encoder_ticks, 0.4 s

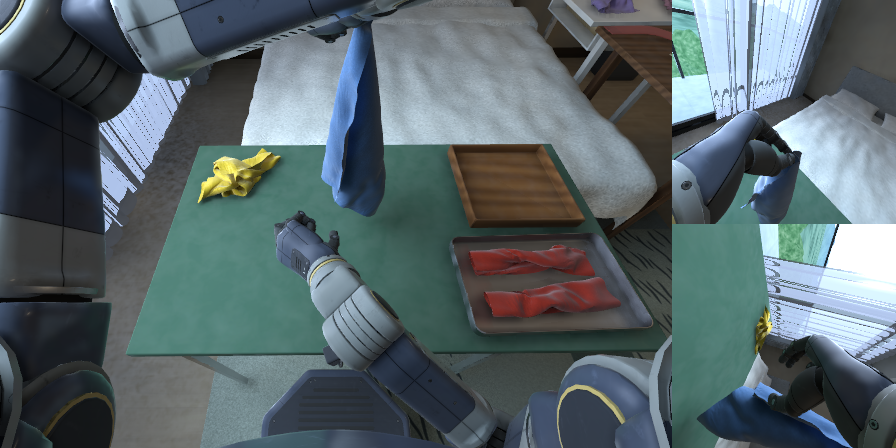R joints 7 -2 -66 127 -33 -67 -43, 356 37 1003, 84 -22 -50, 25 97 0, 50, tips 15 14 124, 23 79 125, 6 79 125, -10 40 66, -22 39 60. L joints 2 108 -74 85 46 -112 146, 528 -31 1277, 68 -36 -64, -47 -88 0, 0, tips 17 -38 125, 17 -51 126, 6 -45 62, -10 -43 56, -22 -42 51. Torso joints 599. Base. Head 0 57. Camera 71 0 1452, 56 0 -83, 0 -100 0
2123,2027,1296,3488,1669,1285,1561,50,15,14,124,23,79,125,6,79,125,-10,40,66,-22,39,60,2068,3278,1208,3019,2570,779,3713,0,17,-38,125,17,-51,126,6,-45,62,-10,-43,56,-22,-42,51,599,0,0,2048,2047,2699

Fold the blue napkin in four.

2123,2028,1296,3487,1670,1285,1561,50,15,14,124,23,79,125,6,79,125,-11,40,66,-21,39,59,2067,3278,1208,3018,2570,779,3714,0,18,-64,114,21,-27,114,6,-45,63,-10,-43,56,-22,-42,51,599,0,0,2048,2047,2699
